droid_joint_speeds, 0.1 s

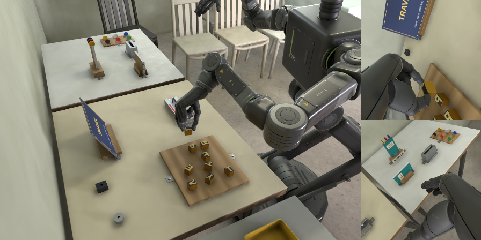R joints 12 68 49 130 -95 102 -86, 366 -382 289, 40 64 -66, 68 -69 -25, 96, tips 15 -12 123, 21 106 124, 4 106 125, -13 107 122, -28 104 102. L joints 84 32 -79 106 35 -106 53, 542 178 90, 0 49 -87, -100 0 0, 10, tips 15 -30 124, 15 -65 125, 7 -44 64, -10 -40 57, -21 -40 52. Torso joints 217. Base. Camera 665 871 694, -11 -77 -63, -99 14 0

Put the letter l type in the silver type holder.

[0.00, -0.01, 0.00, -0.01, -0.01, 0.00, -0.02, 0.00, 0.000, 0.000, 0.000, 0.000, 0.000, 0.000, 0.000, 0.000, 0.000, 0.000, 0.000, 0.000, 0.000, 0.000, 0.000, -0.01, 0.13, -0.01, 0.22, 0.01, 0.42, -0.43, 1.00, 0.000, 0.000, 0.000, 0.000, 0.000, 0.000, 0.000, 0.000, 0.000, 0.000, 0.000, 0.000, 0.000, 0.000, 0.000, 0.000, 0.000, 0.000, 0.00]
